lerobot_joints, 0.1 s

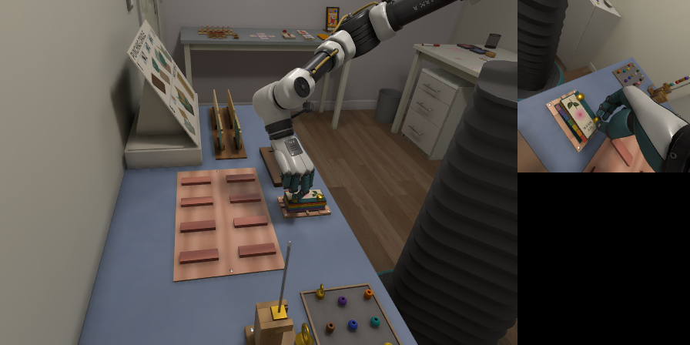R joints -12 56 90 93 -67 -79, 311 -433 829, 0 0 -100, 37 93 0, 5, tips 15 37 125, 24 57 125, 6 57 125, -10 40 66, -21 39 59. Torso joints 435. Base. Camera 892 -176 1310, -70 -44 -57, -56 82 5
{"j1.pos": -12.1, "j2.pos": 56.4, "j3.pos": 90.3, "j4.pos": 93.1, "j5.pos": -67.1, "j6.pos": -79.5, "grip.pos": 5, "thumb_x.pos": 14.9, "thumb_y.pos": 36.8, "thumb_z.pos": 124.5, "index_x.pos": 23.7, "index_y.pos": 56.9, "index_z.pos": 125.0, "middle_x.pos": 6.3, "middle_y.pos": 56.6, "middle_z.pos": 125.3, "ring_x.pos": -9.8, "ring_y.pos": 40.2, "ring_z.pos": 66.0, "little_x.pos": -21.3, "little_y.pos": 39.1, "little_z.pos": 59.4, "t1.pos": 434.5, "forward.pos": 0.0, "left.pos": 0.0, "turn_left.pos": 0.0}

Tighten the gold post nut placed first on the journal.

{"j1.pos": 0.8, "j2.pos": 48.1, "j3.pos": 82.1, "j4.pos": 84.2, "j5.pos": -91.5, "j6.pos": -99.8, "grip.pos": 5, "thumb_x.pos": 14.7, "thumb_y.pos": 36.8, "thumb_z.pos": 124.5, "index_x.pos": 23.7, "index_y.pos": 56.9, "index_z.pos": 125.0, "middle_x.pos": 6.3, "middle_y.pos": 56.4, "middle_z.pos": 125.3, "ring_x.pos": -9.9, "ring_y.pos": 40.2, "ring_z.pos": 66.5, "little_x.pos": -21.1, "little_y.pos": 39.1, "little_z.pos": 59.4, "t1.pos": 434.5, "forward.pos": 0.0, "left.pos": 0.0, "turn_left.pos": 0.0}
